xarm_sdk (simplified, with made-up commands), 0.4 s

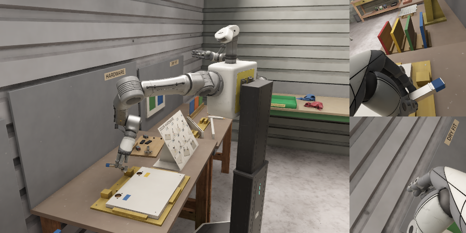R 535 -383 621, 62 77 11, 78 -62 -4, 104, tips 9 -10 133, 25 112 135, 7 113 135, -11 113 131. L 372 561 132, 21 20 -96, 64 -76 -2, 10, tips 16 -38 134, 25 -64 135, 7 -64 135, -11 -47 60. Base. Camera -649 1398 809, 59 -75 -31, -79 -61 0
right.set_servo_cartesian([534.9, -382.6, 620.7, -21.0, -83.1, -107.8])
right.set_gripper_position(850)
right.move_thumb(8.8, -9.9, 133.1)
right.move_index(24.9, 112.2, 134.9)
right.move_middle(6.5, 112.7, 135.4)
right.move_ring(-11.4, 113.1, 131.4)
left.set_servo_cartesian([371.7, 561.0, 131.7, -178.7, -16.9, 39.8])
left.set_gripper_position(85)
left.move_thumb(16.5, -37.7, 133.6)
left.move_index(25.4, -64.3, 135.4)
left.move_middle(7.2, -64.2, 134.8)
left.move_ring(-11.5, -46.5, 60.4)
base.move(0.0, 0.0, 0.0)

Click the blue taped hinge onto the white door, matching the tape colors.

right.set_servo_cartesian([534.9, -382.5, 620.7, -20.6, -83.1, -108.2])
left.set_servo_cartesian([321.5, 641.8, 112.9, -177.3, -11.5, 23.4])
left.set_gripper_position(0)
left.move_thumb(18.5, -60.8, 124.5)
left.move_index(23.2, -51.1, 130.4)
left.move_middle(6.4, -52.0, 129.7)
left.move_ring(-11.5, -46.6, 60.4)
